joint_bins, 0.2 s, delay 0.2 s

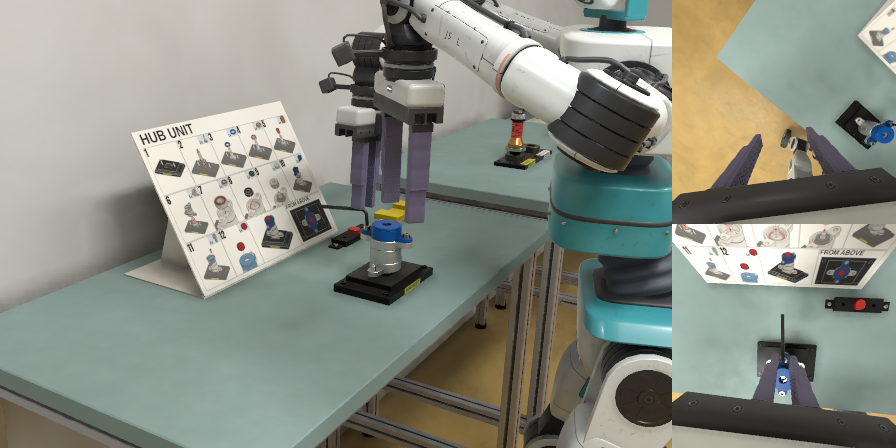R joints 112 2 -111 81 -64 71 -85, 455 61 143, 2 7 -100, -39 -92 -8, 19. L joints 122 80 -96 119 108 -109 -108, 337 370 238, 0 -1 -100, 50 -86 1, 80. Torso joints 383. Base. Camera 182 1353 531, 23 -92 -31, -97 -25 2

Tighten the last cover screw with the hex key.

102 178 132 160 107 68 106 39 128 128 128 128 128 128 128 160 128 128 128 128
